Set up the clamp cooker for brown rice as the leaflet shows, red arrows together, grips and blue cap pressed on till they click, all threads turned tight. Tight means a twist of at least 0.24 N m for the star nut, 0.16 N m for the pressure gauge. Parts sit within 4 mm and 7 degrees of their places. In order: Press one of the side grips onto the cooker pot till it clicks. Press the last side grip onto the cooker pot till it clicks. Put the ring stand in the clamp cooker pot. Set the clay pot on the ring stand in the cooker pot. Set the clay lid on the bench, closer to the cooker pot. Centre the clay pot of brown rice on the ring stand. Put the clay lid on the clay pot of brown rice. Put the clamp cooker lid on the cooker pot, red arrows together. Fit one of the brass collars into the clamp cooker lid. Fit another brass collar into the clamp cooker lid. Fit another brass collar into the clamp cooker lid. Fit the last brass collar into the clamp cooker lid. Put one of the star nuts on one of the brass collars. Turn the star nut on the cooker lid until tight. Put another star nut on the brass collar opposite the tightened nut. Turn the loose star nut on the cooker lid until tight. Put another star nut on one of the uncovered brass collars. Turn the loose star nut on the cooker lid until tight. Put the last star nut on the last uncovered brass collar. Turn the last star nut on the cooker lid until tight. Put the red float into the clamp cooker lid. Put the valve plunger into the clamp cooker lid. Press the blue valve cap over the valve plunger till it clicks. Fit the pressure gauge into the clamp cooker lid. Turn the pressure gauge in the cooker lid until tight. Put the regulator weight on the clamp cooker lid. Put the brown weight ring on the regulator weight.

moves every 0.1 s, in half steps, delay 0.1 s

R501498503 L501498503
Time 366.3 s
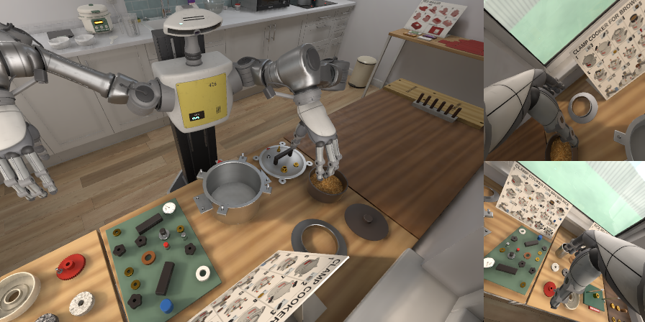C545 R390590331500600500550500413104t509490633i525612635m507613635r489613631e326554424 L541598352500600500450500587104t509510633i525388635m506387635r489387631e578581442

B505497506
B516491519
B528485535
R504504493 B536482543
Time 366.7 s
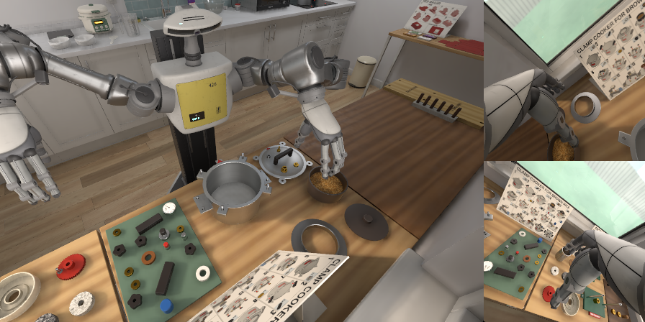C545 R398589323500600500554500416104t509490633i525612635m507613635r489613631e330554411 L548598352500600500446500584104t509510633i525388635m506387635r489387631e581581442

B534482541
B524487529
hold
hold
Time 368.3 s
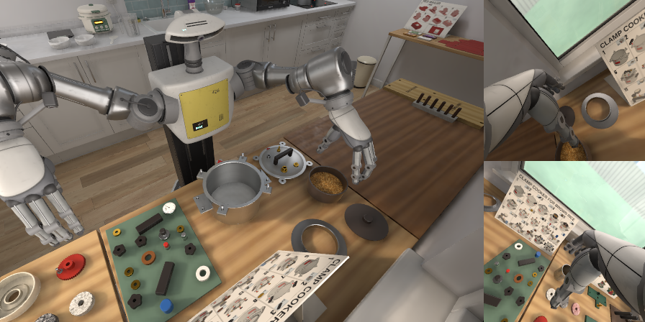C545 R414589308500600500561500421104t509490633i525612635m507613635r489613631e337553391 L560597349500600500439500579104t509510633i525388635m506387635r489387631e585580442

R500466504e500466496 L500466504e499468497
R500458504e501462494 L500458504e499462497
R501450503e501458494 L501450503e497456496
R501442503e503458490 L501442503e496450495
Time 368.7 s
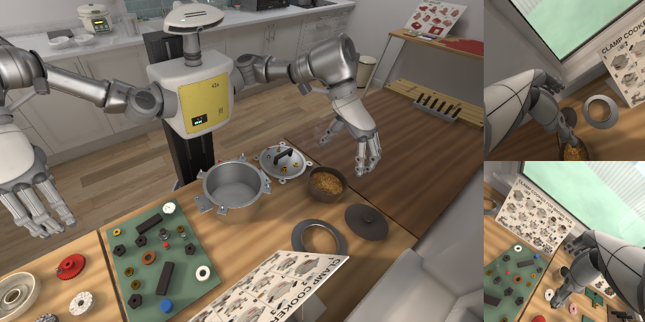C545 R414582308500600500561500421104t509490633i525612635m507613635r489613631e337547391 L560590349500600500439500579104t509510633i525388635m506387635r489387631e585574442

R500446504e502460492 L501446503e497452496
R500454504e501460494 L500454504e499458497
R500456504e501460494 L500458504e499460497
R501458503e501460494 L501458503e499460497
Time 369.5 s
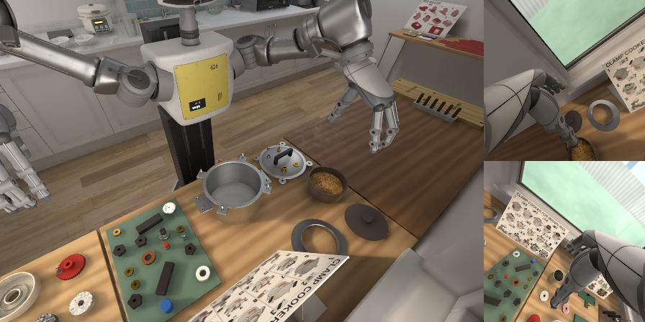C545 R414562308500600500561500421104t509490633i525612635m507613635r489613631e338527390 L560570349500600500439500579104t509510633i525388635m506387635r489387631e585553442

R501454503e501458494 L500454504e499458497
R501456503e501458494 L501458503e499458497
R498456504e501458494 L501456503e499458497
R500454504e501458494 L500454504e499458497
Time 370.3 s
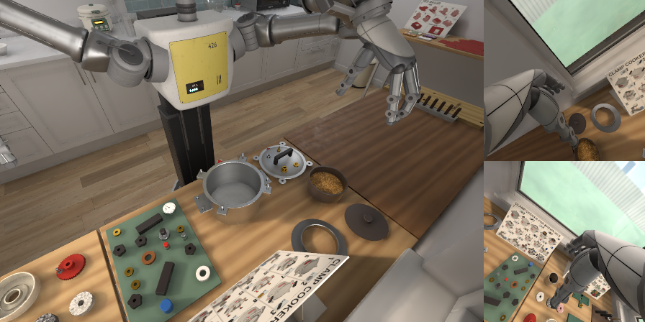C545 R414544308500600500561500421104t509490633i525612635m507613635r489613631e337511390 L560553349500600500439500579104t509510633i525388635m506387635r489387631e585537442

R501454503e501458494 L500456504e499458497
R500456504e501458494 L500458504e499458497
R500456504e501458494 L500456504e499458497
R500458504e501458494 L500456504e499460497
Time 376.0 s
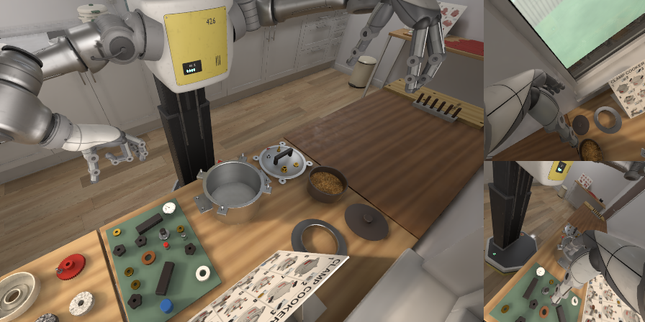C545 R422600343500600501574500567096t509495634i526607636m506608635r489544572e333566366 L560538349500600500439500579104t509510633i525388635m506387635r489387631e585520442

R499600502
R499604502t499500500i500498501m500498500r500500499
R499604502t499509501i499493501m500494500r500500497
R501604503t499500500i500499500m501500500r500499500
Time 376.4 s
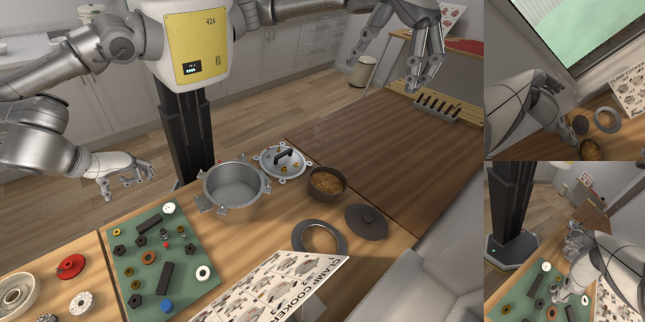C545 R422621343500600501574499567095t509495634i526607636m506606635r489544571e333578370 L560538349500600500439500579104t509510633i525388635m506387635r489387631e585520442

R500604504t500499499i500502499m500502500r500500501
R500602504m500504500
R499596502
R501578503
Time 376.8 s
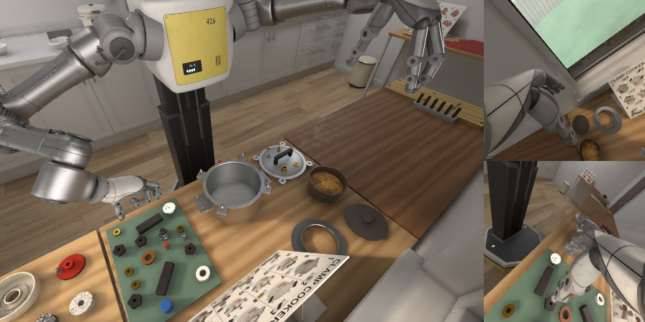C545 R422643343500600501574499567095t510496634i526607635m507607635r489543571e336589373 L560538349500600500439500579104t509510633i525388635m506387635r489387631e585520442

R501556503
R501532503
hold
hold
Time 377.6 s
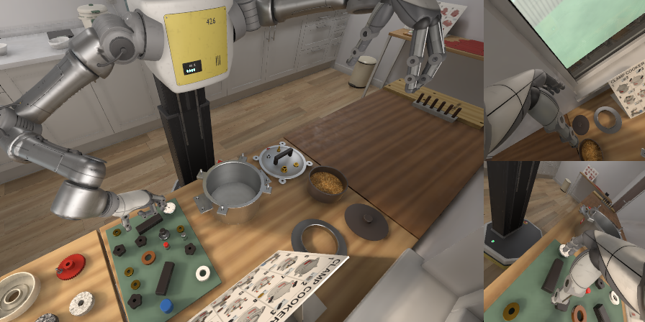C545 R422654343500600500574500567096t510495634i526607635m507607635r489544572e337593375 L560538349500600500439500579104t509510633i525388635m506387635r489387631e585520442

hold
hold
hold
R501518503
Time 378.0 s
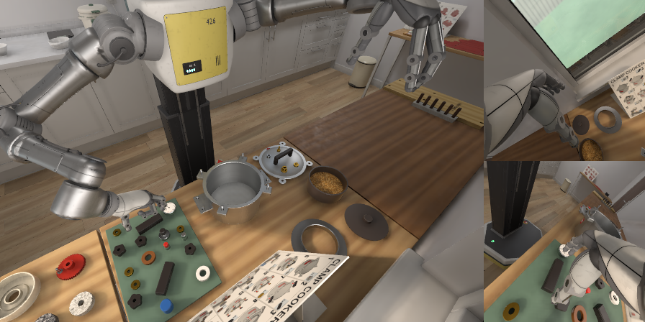C545 R422654343500600500574500567096t510495634i526607635m507607635r489544572e337593375 L560537349500600500439500579104t509510633i525388635m506387635r489387631e585520443

R503536504
R503544504
R501540503t500502500i500497500m500498500
R500534504t501506500i499495500m500498500 L500500504
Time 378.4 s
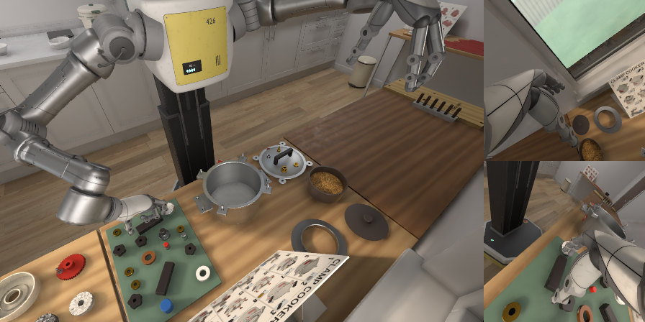C545 R422661342502600501574498567091t510496634i526603636m507603635r489544571e339596376 L560537349500600500439500579104t509510633i525388635m506387635r489387631e585520443

R503530506t501509500i499496500m500496500
Rt502510500i500495500
R501498503t501505500i501500500m500495500
Rt500502500i501500500m500499500
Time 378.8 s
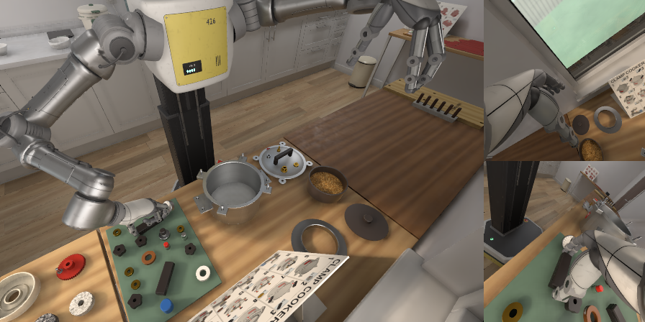C545 R423665343501600501574499567081t511503633i525599635m507600635r489544571e340598376 L561538349500600500439500579104t509510633i525388635m506387635r489387631e585520443

Rt501514501i500493501m500493500r500500498
Rt502528499i499486501m500487499r500500497
R499494502t502538496i498481500m500482498r500500497
R501476503t502537496r500500497
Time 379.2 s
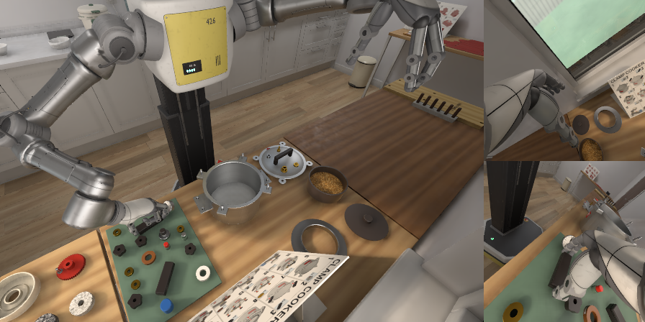C545 R423665343500600500574500567078t511505634i526599636m507599635r489544569e340598377 L560537349500600500439500579104t509510633i525388635m506387635r489387631e585520443

R504456505499498502500t502537496i498481500m499481498r500500497
R523436512499488502500t502536496r500500497
R547424523500478500500t502537496r500500497
R570424530500470500500t502537495m500482498r500501497
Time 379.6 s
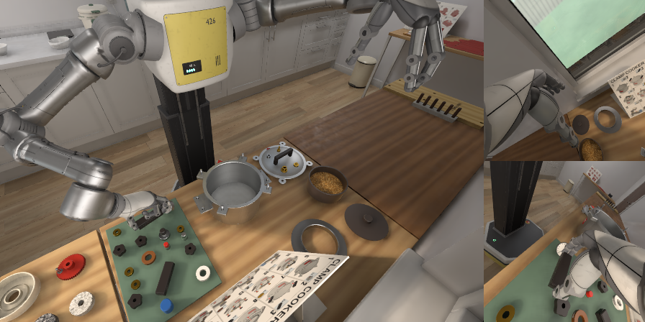C545 R427653345500600499568501573078t511504634i525598636m507599635r489544565e340594371 L560537349500600500439500579104t509510633i525388635m506387635r489387631e585520443

R584434538500466500500t502537495r500501497
R590438539501462498500t502537495r500501497
R591438542503462499500t502537496
R591438542502462501500t502537496r500501498e605520431
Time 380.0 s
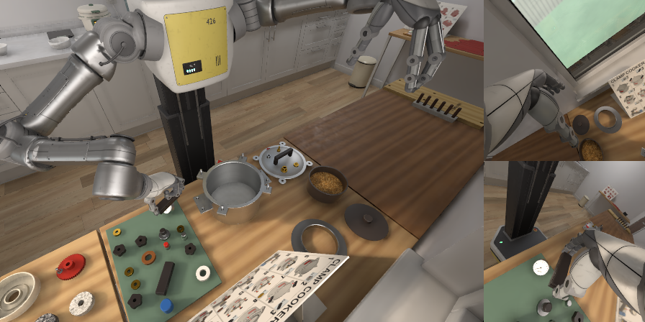C545 R445640352500600499547501588078t511505634i526598636m507599635r489545562e355595357 L560538349500600500439500579104t509510633i525388635m506387635r489387631e585520443

R591440542500460500500t502537496e615520437
R593448543501460498500t502537495r500502499
R596458544503460499500t502537495
R603474546502462501500t502537495e635494443
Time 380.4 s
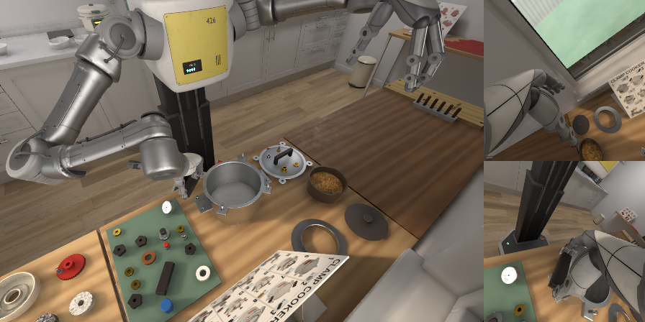C545 R464630360500600499520501598078t511505634i526598636m507599635r489547560e380599345 L560537349500600500439500579104t509510633i525388635m506387635r489387631e585520443

R604488546500462500500t502537496e637486451
R604498546501462498500t502537496e636478461
R603502548501462498500t502537495e637480476
R603504548501462498500t502537495e641470482
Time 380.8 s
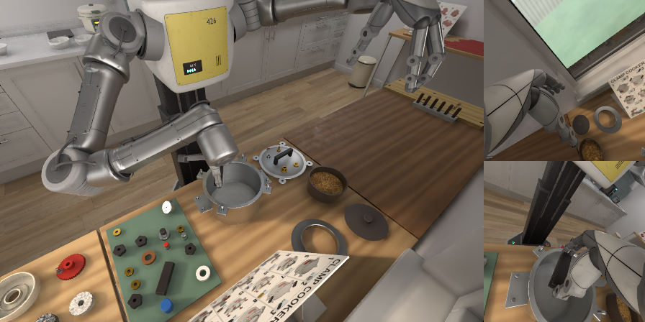C545 R486629369499600500492500600078t511505634i526598636m507599635r489547560e408595336 L561537349500600500439500579104t509510633i525388635m506387635r489387631e585520443

R603508548501462498500t502537495e640476497
R604508546501462498500t502537495e641470507
R603510546499462497500t502537495e638468517
R597518543499464497500t502537496e628472527
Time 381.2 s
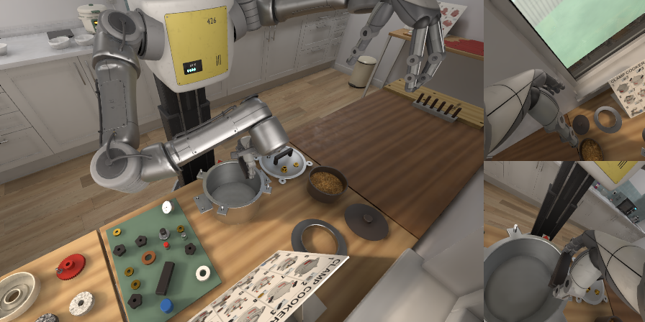C545 R508631379499600500465500594078t511505634i526598636m507599635r489547560e438588337 L561538349500600500439500579104t509510633i525388635m506387635r489387631e585520443

R585528541499468497500t502537496e615468531
R554536526501480498500t502537495e573480525
R521536511t502537495
R501526503t502537495
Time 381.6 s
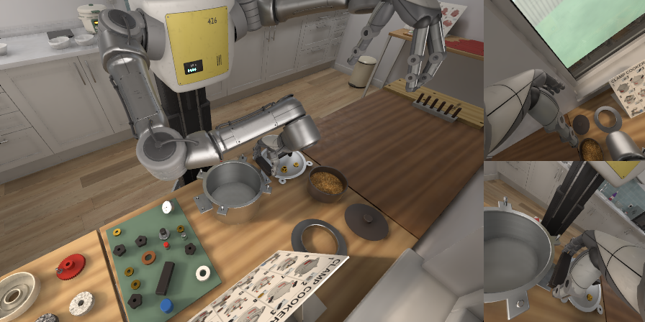C545 R521638384498600500450499587078t511505634i526598636m507599635r489547560e454585342 L561538350500600500439500579104t509510633i525388635m506387635r489387631e585520443

R496510500500500496500t502537495
R496500498t502537495
Rt502537495
Rt502537495
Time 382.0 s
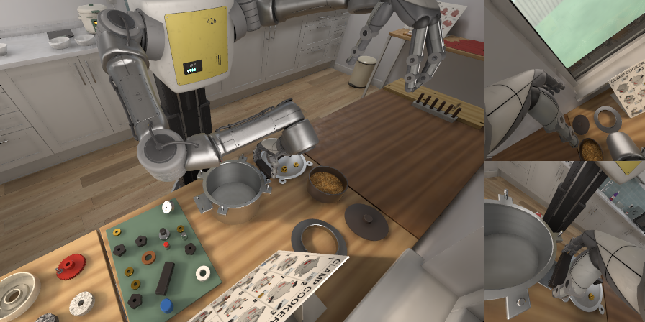C545 R520640384500600500450500587078t511505634i526598636m507599635r489547560e453586342 L561537349500600500439500579104t509510633i525388635m506387635r489387631e585520443

Rt502537495
Rt502537495
R496498500t502537495
Rt502537495
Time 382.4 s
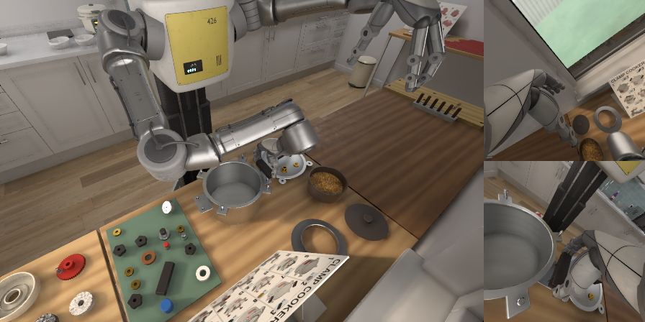C545 R520640384500600500450500587078t511505634i526598636m507599635r489547560e453586342 L561537349500600500439500579104t509510633i525388635m506387635r489387631e585520443

Rt502537495
Rt502537495
Rt502537495
R497502501t502537495
R495510502500502500500t502537495
R495516502500504500500t502537495
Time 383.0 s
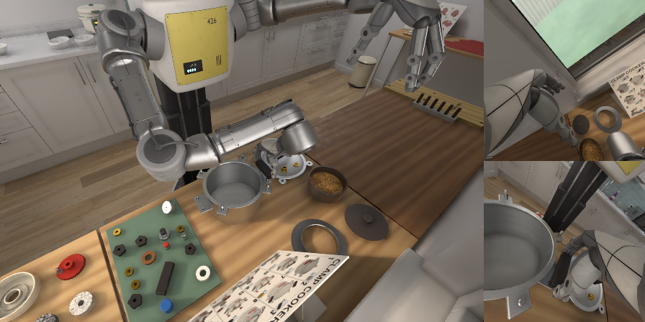C545 R520640384500600500450500587078t511505634i526598636m507599635r489547560e453586342 L561537349500600500439500579104t509510633i525388635m506387635r489387631e585520443

R495520502t502537495
R497522501t502537495
R499522502t502537495
R499514502t502537495
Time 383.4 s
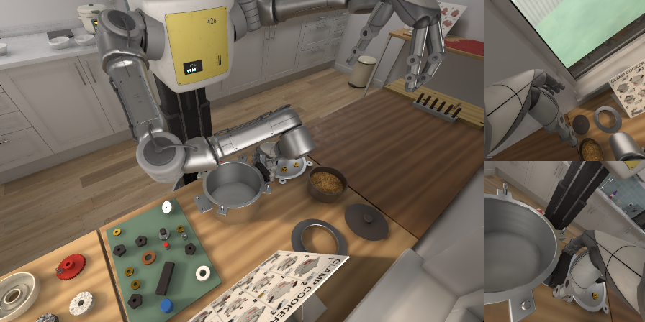C545 R520645384500600500452500588078t511505634i526598636m507599635r489547560e452589343 L561537349500600500439500579104t509510633i525388635m506387635r489387631e585520443

R497506501t502537495
R497500501t502537495
Rt502537495
Rt502537495
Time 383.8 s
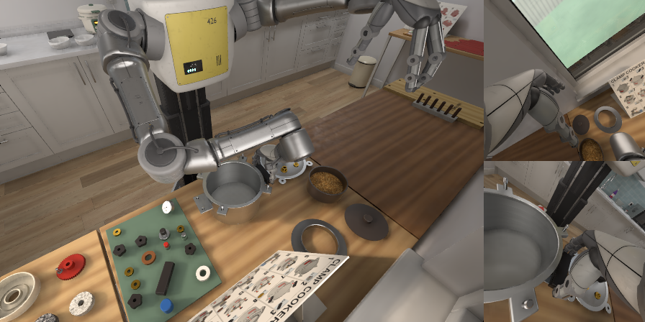C545 R520647384500600500452500588078t511505634i526598636m507599635r489547560e452589343 L561537349500600500439500579104t509510633i525388635m506387635r489387631e585520443

R499502502t502537495m499482498
R499510502t502537495
R497516501t502537495i499481500
R496520503t502537495
R496522503t502536496i499482500
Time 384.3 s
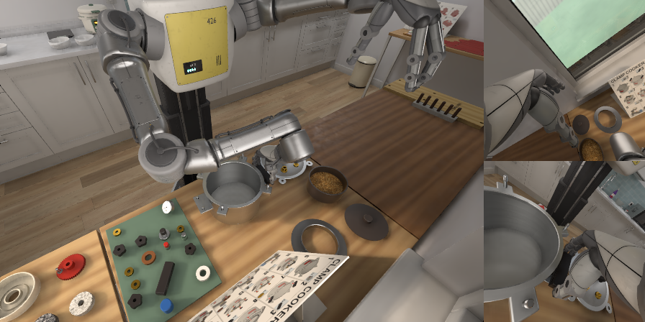C545 R520648384500600500452500588078t511505634i526598636m507599635r489547560e452590343 L561537349500600500439500579104t509510633i525388635m506387635r489387631e585520443

Rt502536496i499483500m500484498
R497518501t502534497i499485500m500485499
Rt502533497
Rt502533497m499486499
R497510501t502532497i499486500
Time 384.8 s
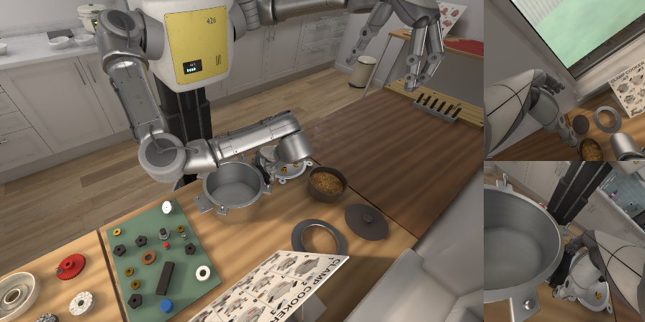C545 R520648384500600500452500588078t511504634i526598636m507598634r489547560e452590344 L561537349500600500439500579104t509510633i525388635m506387635r489387631e585520443

R497498501t502531497
R497494501t502530497
Rt502530498m500486499
Rt502529498
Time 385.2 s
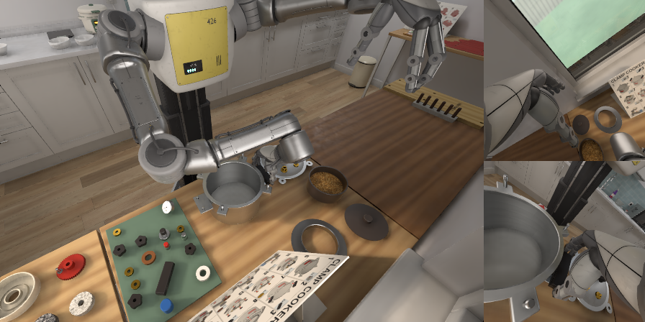C545 R520648384500600500452500588078t511504634i526598635m507599635r489547560e452590343 L561538349500600500439500579104t509510633i525388635m506387635r489387631e585520443

Rt502529498i499486500
Rt502530498
Rt501515500i499493500m500493500
R497502501t500501500i500501500m500500501
R497504501t500499500m500501500
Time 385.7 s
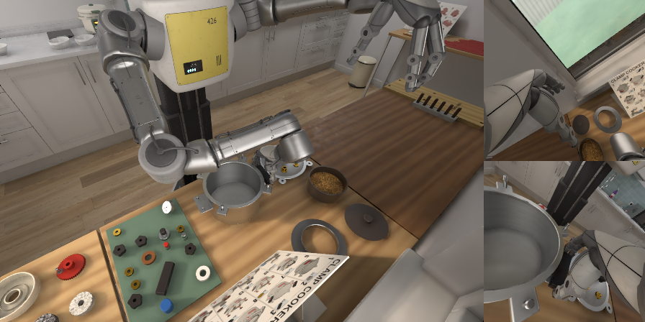C545 R520648384500600500452500588080t511503634i526599635m507599635r489547560e452590343 L561537349500600500439500579104t509510633i525388635m506387635r489387631e585520443

Ri500501500
Rm500501499
R499500502t500499500i500501500m500501500
Rt499496500i500505500m500505500
Rt499492499i500508500m500507500r500498505
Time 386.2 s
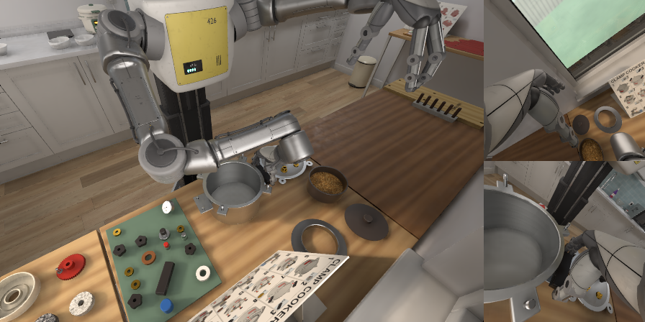C545 R520648384500600500452500588084t511501633i526601635m507601635r489547560e452590344 L561537349500600500439500579104t509510633i525388635m506387635r489387631e585520443

Rt499494500i500506500m500505500
Rt500498500i500501500r500499506
R497488501r500499506
R497470501m499499500r500499505
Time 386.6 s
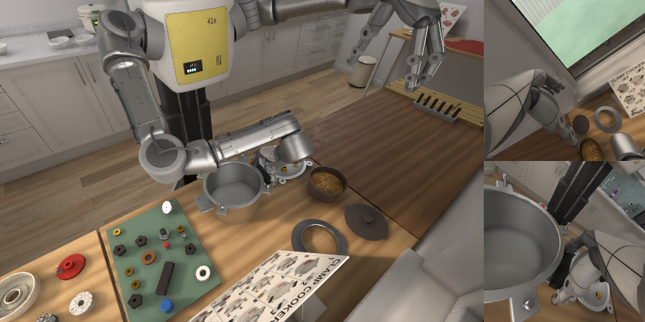C545 R520648384500600500452500588096t510495633i526607635m507607635r489545566e452590343 L561537349500600500439500579104t509510633i525388635m506387635r489387631e585520443

R495444497r500499504
R490420490500502500500r500499502
R475416475500506500500t500499500i500501500m500501500
R455428453500512500500
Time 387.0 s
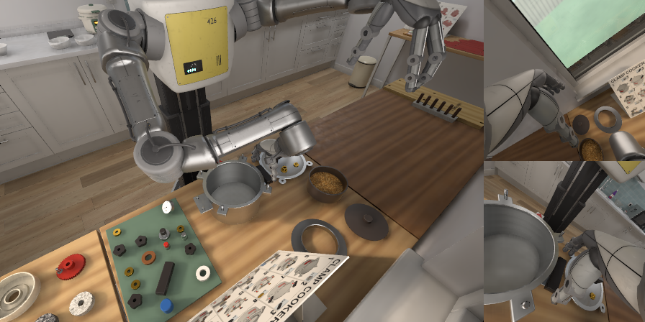C545 R519635382501600500453501588094t510496633i526606635m506606635r489544571e449584339 L561537349500600500439500579104t509510633i525388635m506387635r489387631e585520443

R440452434502516501500
R430476422501516503500
R425496419501516503500e412484469
R425504419499516502500e409484474
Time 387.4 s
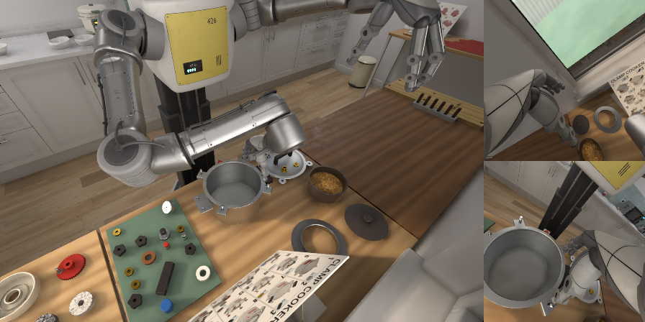C545 R506627368500600500462500593096t509495633i526607635m507607635r489543571e432579331 L561537349500600500439500579104t509510633i525388635m506387635r489387631e585520443

R427508420500516500500
R427508420500516500500
R427510420499516502500
R429512421499514502500
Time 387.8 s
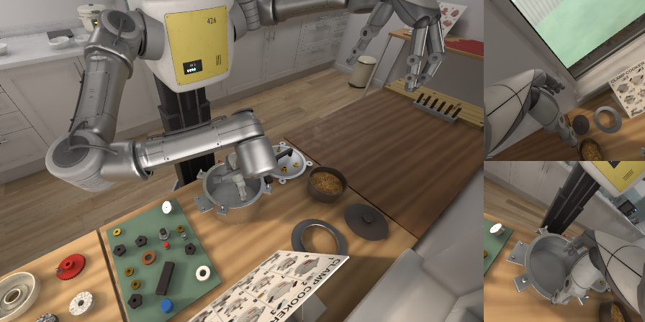C545 R491629351501600500474500596096t509495633i526607635m507607635r489543571e413577328 L561537349500600500439500579104t509510633i525388635m506387635r489387631e585520443

R429514421499516502500
R429516421499516502500
R429522424500516500500
R431530425500516500500
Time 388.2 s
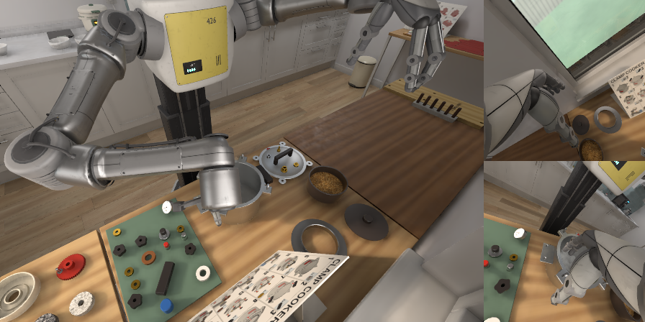C545 R476632334500600500485500599096t509495633i526607635m507607635r489543571e398575329 L560537349500600500439500579104t509510633i525388635m506387635r489387631e585520443

R431536425499516502500e459494505
R435540427497514501500
R436542430497514501500
R436544430497516501500
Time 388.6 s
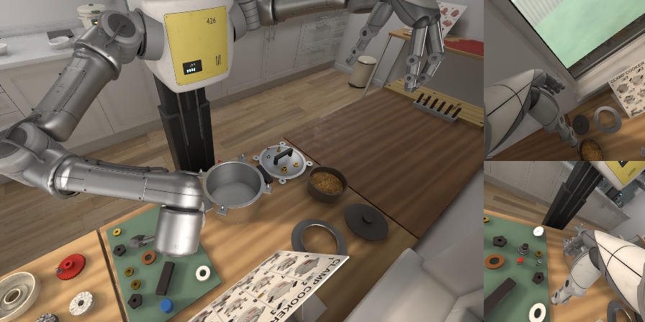C545 R462641319500600500496500600096t509495633i526607635m507607635r489543571e389575330 L560537349500600500439500579104t509510633i525388635m506387635r489387631e585520443

R435542431497516501500
R438540433497514501500
R451538447497512501500
R471534469
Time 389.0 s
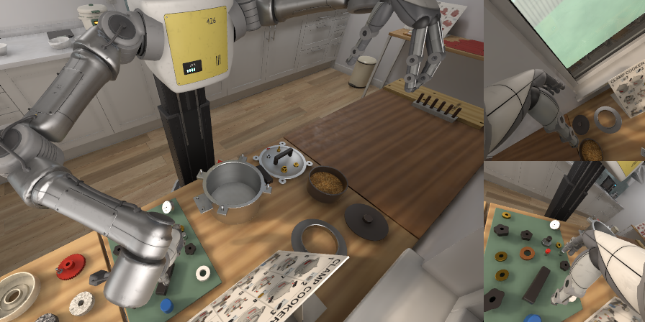C545 R448650304500600500507500600096t509495633i526607635m507607635r489543571e387577332 L560537349500600500439500579104t509510633i525388635m506387635r489387631e585520443

R487524486497504501500
R495510497
R499500502500500500500
hold
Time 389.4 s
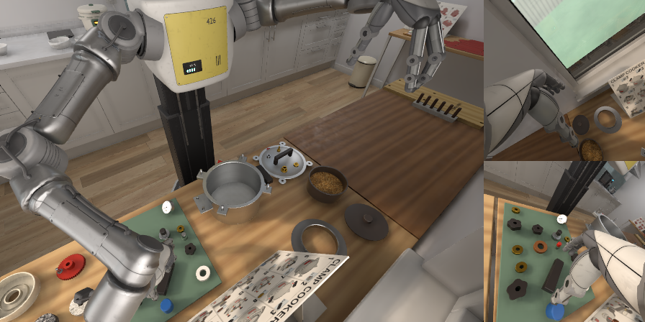C545 R445655300500600500510500600096t509495633i526607635m507607635r489543571e387578332 L560537349500600500439500579104t509510633i525388635m506387635r489387631e585520443

hold
hold
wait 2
R503496506
hold
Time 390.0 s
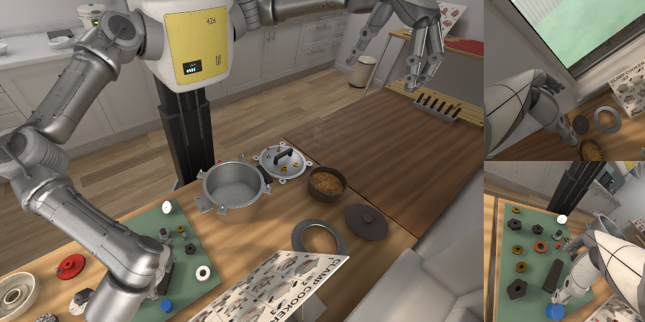C545 R446654300500600500509500600096t509495633i526607635m507607635r489543571e387578332 L560537349500600500439500579104t509510633i525388635m506387635r489387631e585520443

hold
hold
R500518500
R500538500
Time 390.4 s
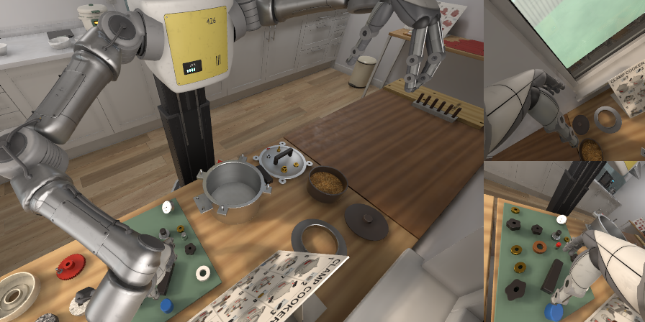C545 R446655301500600500509500600096t509495633i526607635m507607635r489543571e388579332 L560537349500600500439500579104t509510633i525388635m506387635r489387631e585520443

R501546503
R501542503t500503500i500498500m500497500e524518501
R501528503t501507500i500494500m500494500
R501510503t502510500i500491500m500491500
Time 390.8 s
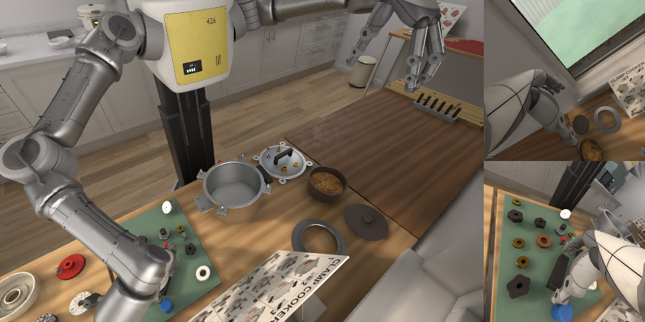C545 R446663300500600501509499600095t510495633i526607635m507607635r489543571e391583333 L560538349500600500439500579104t509510633i525388635m506387635r489387631e585520443

Rt501506500i500490500m500494500
R500498504t501506500i500495500m500494500
Rt501509501i499498501m500497501
Rt501523500i499492501m500491500r500500497
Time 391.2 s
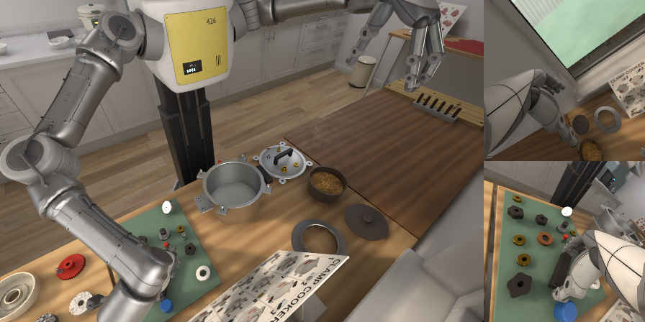C545 R446665300500600500509500600081t511502633i526599635m507599635r489543571e391583333 L560537349500600500439500579104t509510633i525388635m506387635r489387631e585520443

R501494503t502536497i499485501m500485499
R501480503t503538496i499482500m500482498r500500497
R502460505t502537496i499481500r500500497
R507442524500494500500t502537496m499481498r500500497
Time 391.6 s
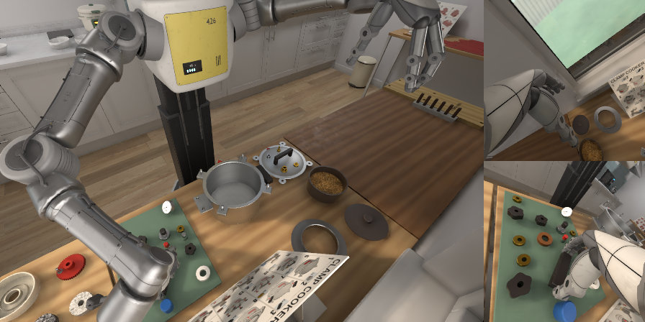C545 R446663300500600500509500600078t511505634i526599636m507599635r489543568e390581332 L560538349500600500439500579104t509510633i525388635m506387635r489387631e585520443

R516434547500486500500t502537495r500500497
R523442571499478502500t502537495r500501497
R531452587500472500500t502537495r500501497
R533460595502470501500t502537495r500501497
